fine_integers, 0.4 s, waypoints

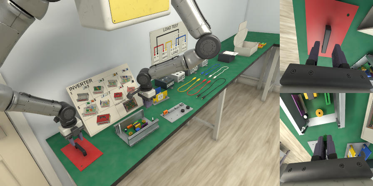R 60 -113 117, -1 -1 -100, 100 -8 0, 8. L 164 285 80, -1 0 -100, 7 -100 0, 34. Base. Camera -550 444 694, 66 -55 -52, -68 -72 -10
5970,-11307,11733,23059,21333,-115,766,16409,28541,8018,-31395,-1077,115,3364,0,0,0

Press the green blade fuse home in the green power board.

8252,-3619,11285,22908,21474,5,0,16417,28540,8004,-31400,-1077,117,3364,2,5,0
